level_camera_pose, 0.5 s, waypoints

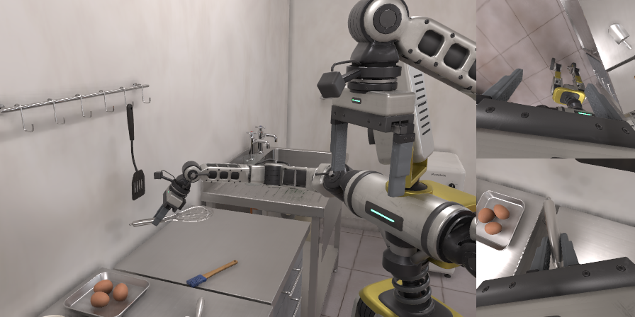R -286 574 1249, -60 79 -12, -19 1 98, 19. L 179 181 543, 0 100 0, -40 0 91, 110. Camera 719, 0 28 96, 100 1 0
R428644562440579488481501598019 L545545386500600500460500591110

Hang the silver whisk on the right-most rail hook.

R428643562440579488481501598000 L545545385500600500459500591110
